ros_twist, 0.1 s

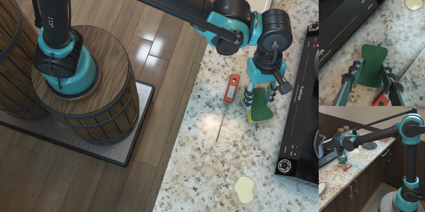R 818 -8 40, 20 -27 -94, -87 -49 -5, 42. Camera 649 -373 905, -10 29 -95, 95 32 0

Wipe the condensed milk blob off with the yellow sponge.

twist: {linear: {x: 0.021, y: -0.138, z: 0.088}, angular: {x: 0.00, y: 0.00, z: 0.00}}
gripper: {position: 0.040}
